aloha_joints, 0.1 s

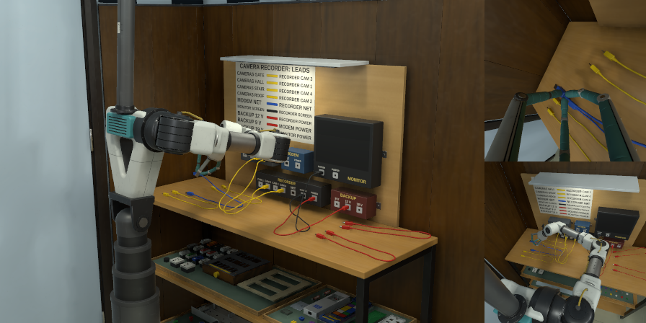R joints 81 11 -88 79 -84 45 -27, 538 303 91, 4 71 -70, -4 -70 -71, 7, tips 0 -14 200, 8 2 198, -7 2 198. Torso joints 303. Base. Camera -1025 -1635 717, 66 71 -23, 73 -68 -1
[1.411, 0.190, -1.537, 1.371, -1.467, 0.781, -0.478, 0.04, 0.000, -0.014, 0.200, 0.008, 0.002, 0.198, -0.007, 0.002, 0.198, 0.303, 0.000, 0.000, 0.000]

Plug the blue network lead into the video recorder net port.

[1.557, 0.285, -1.576, 1.614, -1.652, 0.755, -0.014, 0.00, 0.000, -0.014, 0.199, -0.001, 0.001, 0.195, 0.001, 0.001, 0.195, 0.303, 0.000, 0.000, 0.000]
